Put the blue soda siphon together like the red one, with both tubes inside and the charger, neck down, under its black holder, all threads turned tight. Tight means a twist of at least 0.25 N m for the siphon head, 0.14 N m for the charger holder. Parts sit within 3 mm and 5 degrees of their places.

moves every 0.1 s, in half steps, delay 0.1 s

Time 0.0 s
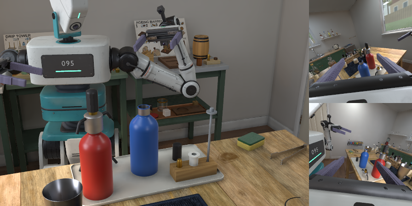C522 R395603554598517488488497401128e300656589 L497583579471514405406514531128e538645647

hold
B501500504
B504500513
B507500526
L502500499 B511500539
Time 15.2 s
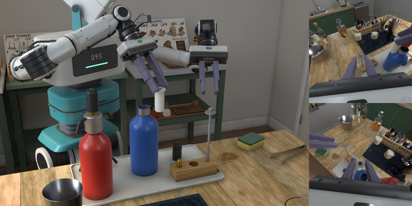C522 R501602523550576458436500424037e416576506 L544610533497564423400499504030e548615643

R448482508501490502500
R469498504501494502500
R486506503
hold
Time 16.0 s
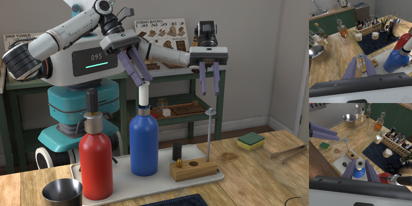C522 R491599525553576462441500419037e405574502 L544611533497563423400500503030e548615643

R485514510483500475500 L498504492
R487512509485500478500 L496510482
R492508506490500489500 L497520470
R495506504 L499526461
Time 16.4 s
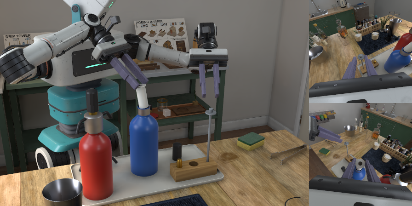C522 R488602527564561454442500419037e401577500 L543612530497563423400500504030e548616642

R498504501504500505500 L499528462
R502506499507500510500 L498526468
R507510496512500516500 L498518479
R512514492514500520500 L500512487500500500479
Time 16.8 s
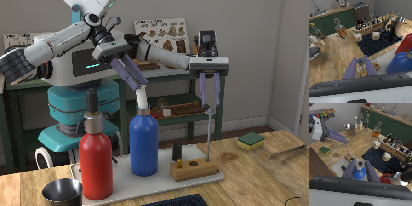C522 R488603527561565456442500419037e401577500 L543618522497563423400500504030e546618637

R515526490514500520500
R513540491512500514500
R506550495506498508500
R501556497502498504506
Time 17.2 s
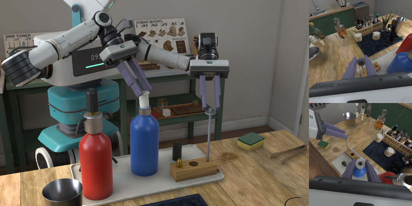C522 R491608525553576462441501419038e404579500 L543619521497563423400500504027e546619635

R501560497502500504500
R503548496502500504512 L503502496
R502514499500500500500 L502492499
L499476503500500500496
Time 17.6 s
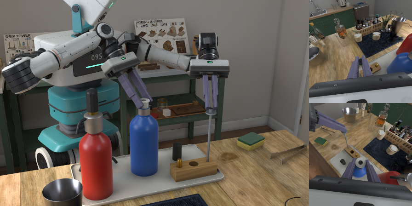C522 R491617525552577463442500419037e404584499 L543619521497563423400500504013e546619635

L500452500
L499434498
L491420500499502498504
R498498501 L477414502499506498500
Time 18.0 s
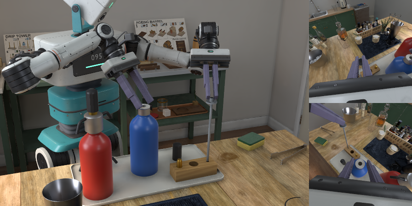C522 R491617525552577463442500419050e404584499 L543607521497563422400500504013e546613632

R494490505 L462416505500512500500
R487484509 L446418504500518500500
R477480511500498504500 L431420505500524500500
R466486512502496508500 L417422507500528500500
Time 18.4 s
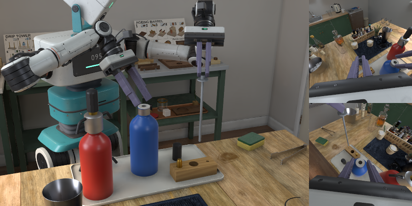C522 R489615526552577463442500418050e403583499 L533589522489563423401501515013e546602626

R461508510503488516500 L410422508500530500500
R455536504504482527496 L408422507500532500500
R447566497507474537500 L403424507500532500500
R437588491509468545500 L402428505498532501500
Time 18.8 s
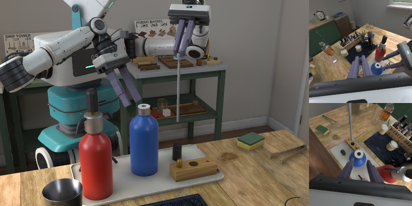C522 R479619528543585470452494413050e400583498 L514572524471563428407501538013e542591618

R426596490511464546500 L407438505498528501500
R419594493515462544500 L415450504500526500500
R416588497518462540500 L433466504500520500500
R419582498518466536500e452538492 L450482502501514502500
